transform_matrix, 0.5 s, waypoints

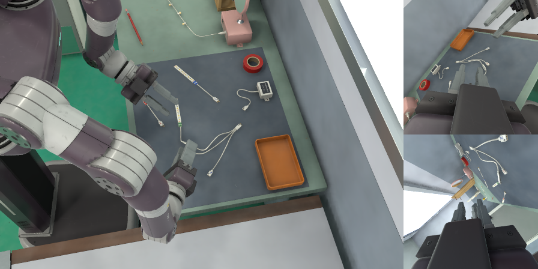R 441 -144 131, 30 93 -21, -52 -3 -85, 30. L 399 -13 132, 76 -42 -50, -65 -54 -54, 27. Base. Camera 440 -646 1086, 4 49 -87, 100 -5 1
right matrix: 0.802 -0.518 0.299 0.441 -0.367 -0.031 0.930 -0.144 -0.472 -0.855 -0.215 0.131; gripper: 0.030
left matrix: 0.039 -0.648 0.760 0.399 -0.732 -0.537 -0.420 -0.013 0.681 -0.540 -0.495 0.132; gripper: 0.027
base: 0.000 0.000 0.000

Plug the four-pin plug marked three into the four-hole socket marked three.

right matrix: 0.801 -0.518 0.300 0.441 -0.368 -0.031 0.929 -0.144 -0.472 -0.855 -0.216 0.131
left matrix: 0.037 -0.645 0.763 0.399 -0.731 -0.539 -0.420 -0.010 0.682 -0.542 -0.492 0.139
